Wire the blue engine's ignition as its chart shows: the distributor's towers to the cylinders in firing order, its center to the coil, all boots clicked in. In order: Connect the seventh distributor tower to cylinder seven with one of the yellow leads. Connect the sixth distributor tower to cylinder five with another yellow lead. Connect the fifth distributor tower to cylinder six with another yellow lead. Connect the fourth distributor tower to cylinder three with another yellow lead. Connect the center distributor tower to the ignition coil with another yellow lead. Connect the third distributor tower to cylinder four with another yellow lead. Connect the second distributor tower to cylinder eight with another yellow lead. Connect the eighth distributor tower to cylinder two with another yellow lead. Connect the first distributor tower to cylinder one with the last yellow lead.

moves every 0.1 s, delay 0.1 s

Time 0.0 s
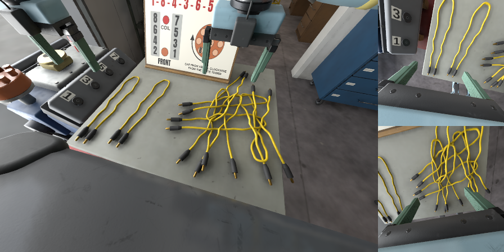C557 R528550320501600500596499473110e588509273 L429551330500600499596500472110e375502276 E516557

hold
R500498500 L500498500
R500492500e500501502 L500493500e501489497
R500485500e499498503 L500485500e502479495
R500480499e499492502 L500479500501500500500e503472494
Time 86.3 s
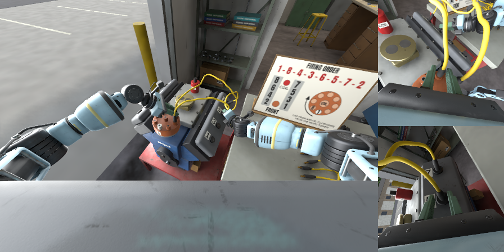C551 R559639385493547588566568469032e611578288 L489614359572567519525500403025e399579291 E500552

R505485475499499498500 L490489496
R506483473499496493500e522483490 L486484497
R505483474499492488500e520478493 L486481496
R506484477498488481500 L486478496
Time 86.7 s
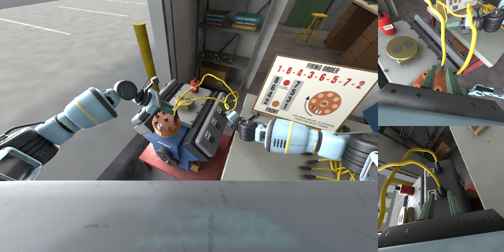C551 R561632375493548587572563471032e619574284 L484608358572567519525500403025e395576290 E500552

R506485479498485475500 L488475496500500499500
R506486479498483473500 L490472498
R506486479498483473500e511473497 L492470498501500498500
R506484481498484474500e509472498 L495468498
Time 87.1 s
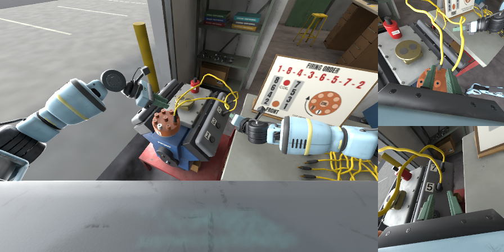C551 R564625365492553584594533489032e626564281 L479597357572566519525500403025e390572289 E500552

R506481483498486476500e508473497 L496467499500500498500
R504473487498490483500e508474495 L497467499500500497500
R502463492499494490500e508474494 L498467499501501497500
R501456497499497495500e508474493 L498467499501501497500
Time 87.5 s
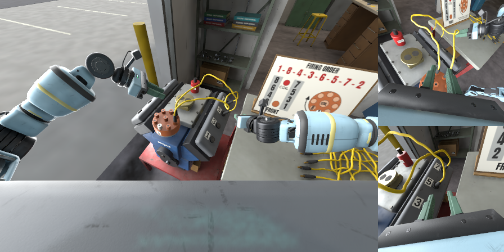C551 R566615358493557582600503506032e630552280 L478582356575563520525500403025e388567289 E500552

R501452500e507474492 L498467499500500497540
R500448501e505474492 L494468498500500498540
R499448501e504475492 L487473496500500499540
R499450501e504477492 L478478494500500499540
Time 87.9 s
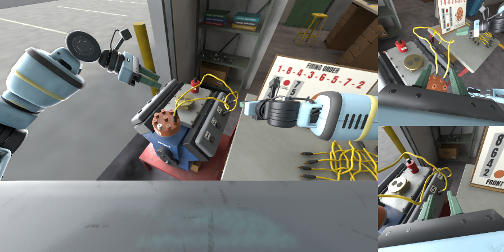C551 R566594358493557582600500508032e633541276 L476568356577561520525500403052e387562290 E500552

R500449501e503477492 L472479492500500500540
R498451499499499501500e503479491 L468482490500500501500
R496453496496496502528e502479490 L466482489500500502500
R492460490491491504500e503479487 L464482488
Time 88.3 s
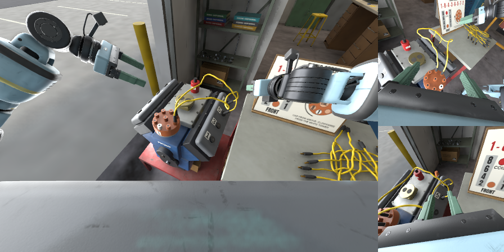C551 R565572357492558581600501510032e635531272 L463560352577561520525500403099e381558285 E500552

R487468485486486506500e503484488 L464484489499500501500
R483472481483483506500e502493493 L466484490499500501500
R482477478480481506500e500502501 L467486490499500502500
R482478476479480505500e497501506 L470485491
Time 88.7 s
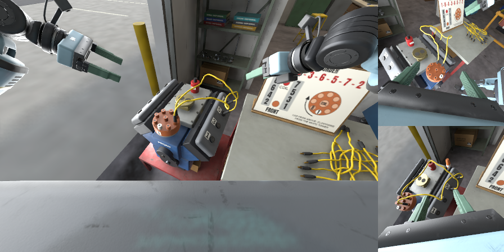C551 R560558350472572563595512529060e636525268 L448552348575563520525500403099e374554278 E500552

R482479475479480504500e492495511 L474488493500500501500
R485479479483483503500 L480489494500500501500
R490488486488488502500 L487496496
R495494493493494501500 L494496498
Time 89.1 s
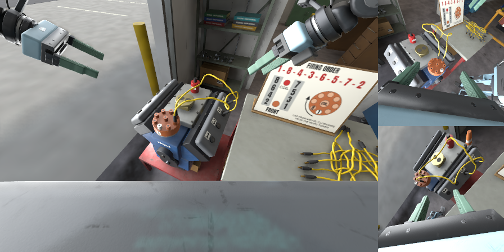C551 R553549340455583533584527548060e634523271 L438547344574564520526500403099e370551273 E500552

R499499498497498500500
R500500499
hold
hold
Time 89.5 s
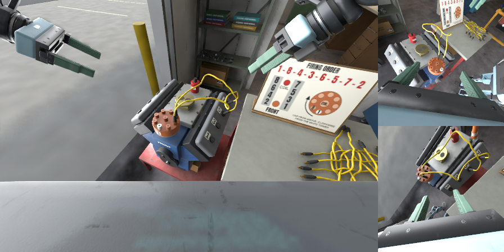C551 R552548339453584527582529550060e632522272 L437547344574564519525500403099e369550272 E500552

B500499499
B500497499
B499494498
B499492496
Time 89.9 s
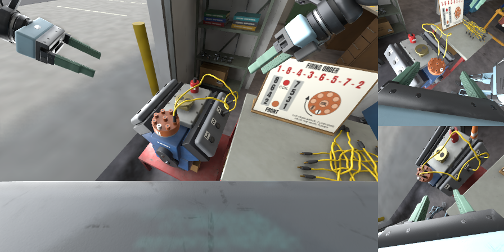C551 R553548339453584528582529549060e632522272 L437547344574564519525500403099e369550272 E500552

L501500500 B498490495
B498487494
B498484493
B498482491
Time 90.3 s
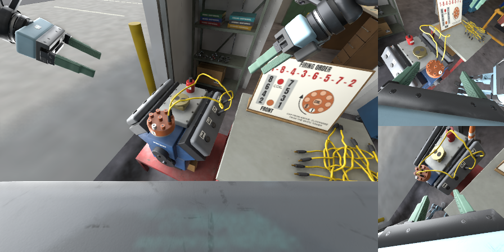C551 R553548339454584528582529549060e632522273 L437547344574564519525500403099e369550272 E500552

B497480491
B497478490
R500500500 B497476489
B496474487
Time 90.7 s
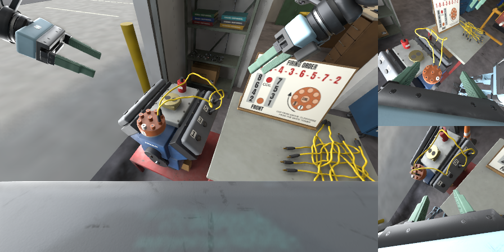C551 R553548339453584528582529549060e631522273 L437547344574564519525500403099e368550272 E500552

B496472487
B496470486
B495468485
B495467485
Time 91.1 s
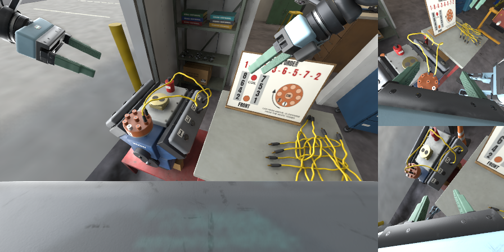C551 R552548339453584528582529549060e630522273 L437547344574564519525500403099e368550271 E500552

B495466484
B495465483
B494463483
B494462483
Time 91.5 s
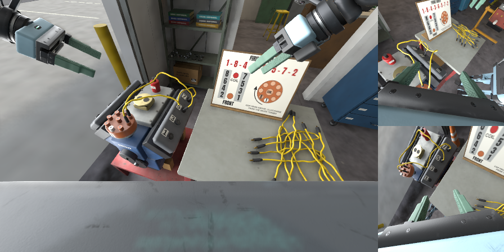C551 R552548339453584528582529549060e630522273 L437547344574564519525500403099e367550271 E500552

B494461482
B494461481
B494460481
B494460482
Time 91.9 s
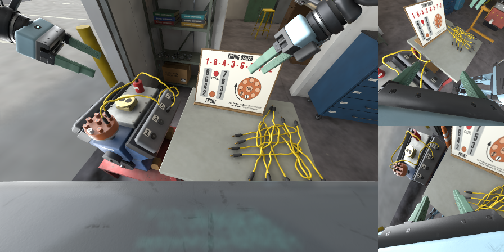C551 R552548339453584528582529549060e630522274 L437547344574564519525500403099e367550271 E500552

B494460482
B494460481
B494460481
B494460481
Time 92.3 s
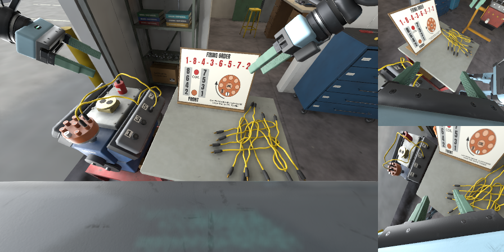C551 R552548339453584528582529549060e630522274 L437547344574564519525500403099e367550271 E500552

B494460481
B494461482
B494462482
B495463483
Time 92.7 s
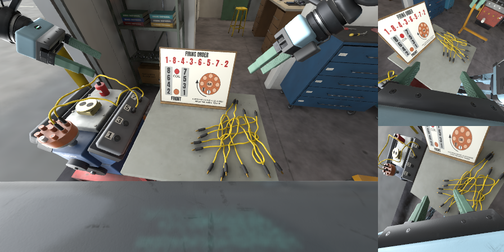C551 R552548339453584528582529549060e630522274 L437547344574564519525500403099e367550271 E500552

B495463483
B495465484
B495466484
B495468485
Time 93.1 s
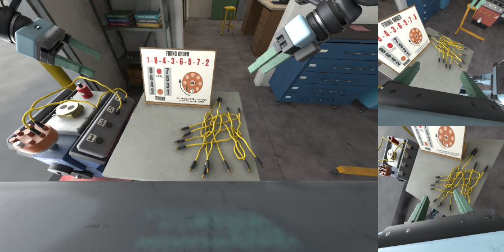C551 R552548339453584528582529549060e630522273 L437547344574564519525500403099e367550271 E500552

B495469485
B496471486
B496473487
B496474488
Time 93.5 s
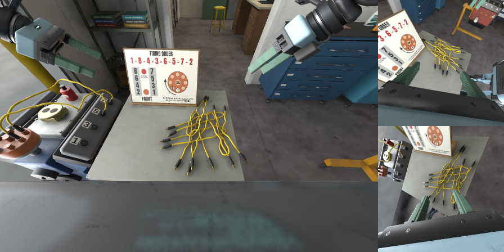C551 R552548339453584528582529549060e630522273 L437547344574564519525500403099e368550272 E500552

B497476489
B497479490
B497481491
B498483493
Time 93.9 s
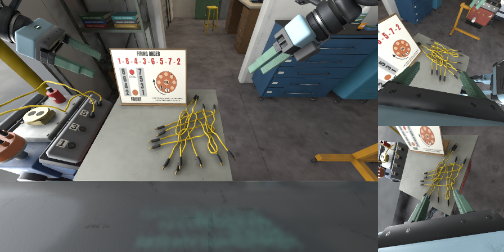C551 R552548339453584528582529549060e631522273 L437547344574564519525500403099e368550272 E500552

B498486494
B498488494
B499490495
B499493497
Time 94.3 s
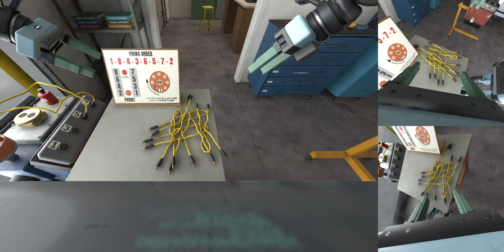C551 R552548339453584528582529549060e631522273 L437547344574564519525500403099e369550272 E500552

B499496498
hold
hold
hold
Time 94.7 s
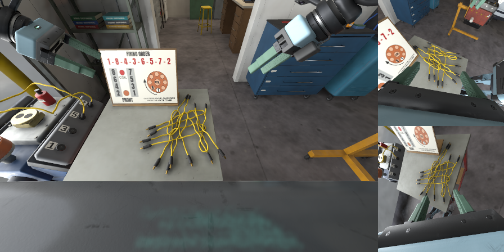C551 R552548339453584528582529549060e632522273 L437547344574564519525500403099e369550272 E500552

hold
hold
R499509498498498500500
R498520496495495500500
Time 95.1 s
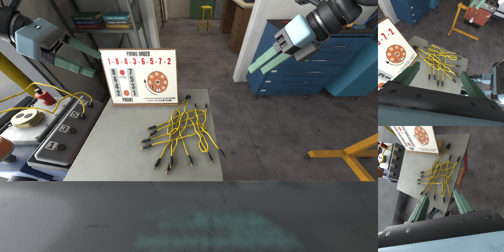C551 R552548339453584527582529550060e632522272 L437547344574564519525500403099e369550272 E500552

R497536494490491500500
R496549492487487500500
R496558490485485499500e492520517
R497559489485485499500e489517518
